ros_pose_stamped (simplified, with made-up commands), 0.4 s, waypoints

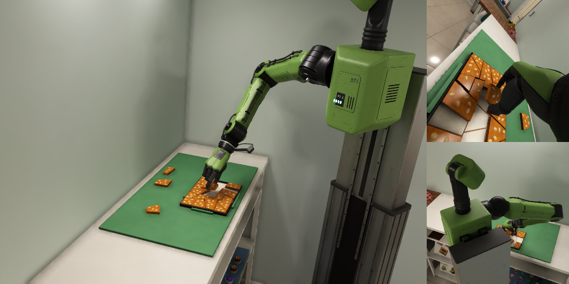R 305 -392 912, 17 -17 -97, 89 46 7, 31, tips 15 12 124, 16 73 126, 6 43 68, -10 41 60. Base. Camera 1133 726 1618, -55 -75 -36, -82 57 7
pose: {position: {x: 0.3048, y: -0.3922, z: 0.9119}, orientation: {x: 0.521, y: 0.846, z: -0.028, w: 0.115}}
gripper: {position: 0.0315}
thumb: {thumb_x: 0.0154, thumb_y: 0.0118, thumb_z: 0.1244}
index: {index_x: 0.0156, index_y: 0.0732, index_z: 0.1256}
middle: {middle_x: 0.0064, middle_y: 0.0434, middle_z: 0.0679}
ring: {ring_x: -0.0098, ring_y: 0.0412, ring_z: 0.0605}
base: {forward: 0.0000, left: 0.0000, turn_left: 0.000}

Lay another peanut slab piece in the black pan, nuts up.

pose: {position: {x: 0.3032, y: -0.3913, z: 0.8842}, orientation: {x: 0.520, y: 0.837, z: -0.008, w: 0.174}}
gripper: {position: 0.0177}
thumb: {thumb_x: 0.0146, thumb_y: 0.0166, thumb_z: 0.1235}
index: {index_x: 0.0160, index_y: 0.0683, index_z: 0.1250}
ring: {ring_x: -0.0098, ring_y: 0.0413, ring_z: 0.0604}
base: {forward: 0.0000, left: 0.0000, turn_left: -0.001}
